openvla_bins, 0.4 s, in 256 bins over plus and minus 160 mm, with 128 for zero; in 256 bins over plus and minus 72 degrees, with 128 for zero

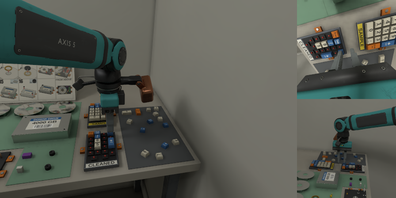R -122 82 586, -6 89 44, -24 -44 86, 24. Camera 379, 7 -89 -45

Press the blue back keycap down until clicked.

158 98 157 131 89 109 57
